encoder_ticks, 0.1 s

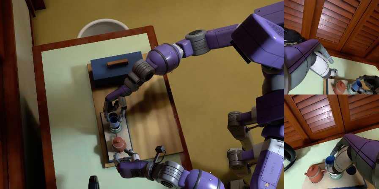R joints 91 7 -53 69 -131 44 -117, 675 141 907, 0 79 -62, 100 0 0, 17, tips 15 26 124, 15 70 125, 6 45 63, -10 42 56. L joints 78 73 -36 99 80 -40 68, 620 324 1012, 39 -72 -57, -88 -48 0, 10, tips 15 -29 125, 15 -64 125, 6 -43 74, -10 -40 66. Torso joints 346. Base. Camera 482 869 2438, 5 -48 -87, -100 -8 -2
3084,2130,1449,2831,561,2550,721,17,15,26,124,15,70,125,6,45,63,-10,42,56,2935,2883,1643,3177,2958,1588,2817,10,15,-29,125,15,-64,125,6,-43,74,-10,-40,66,346,0,0,2048

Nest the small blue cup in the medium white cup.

3079,2129,1447,2828,559,2544,719,2,16,36,122,16,59,123,6,45,63,-10,42,57,2935,2883,1643,3178,2958,1588,2817,10,16,-30,125,15,-65,125,6,-43,74,-10,-40,65,346,0,0,2048
